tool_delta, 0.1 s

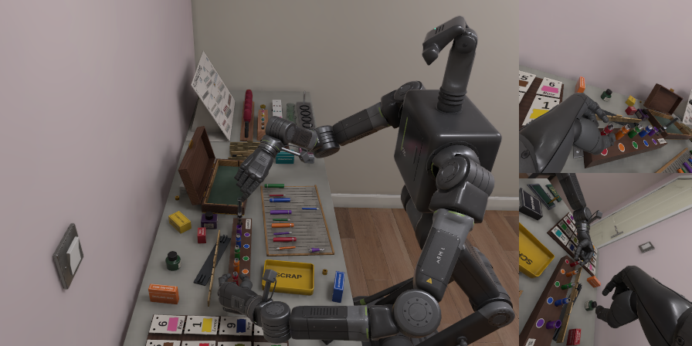R -29 776 1038, -48 87 -13, -20 -25 -95, 11, tips 15 29 124, 15 66 125, 7 43 74, -10 40 66, -22 39 59. L -50 902 841, 0 37 93, 100 2 -1, 12, tips 15 -28 125, 15 -66 125, 7 -44 73, -10 -41 65, -21 -39 59. Base. Camera 980, 1 56 83, 100 -2 0

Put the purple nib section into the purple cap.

R500500500500500500501t500500500i501499500m500500500r500500499l500500500 L510499488500500500499t500500500i500500500m500500502r500500501l500500500 B500500500
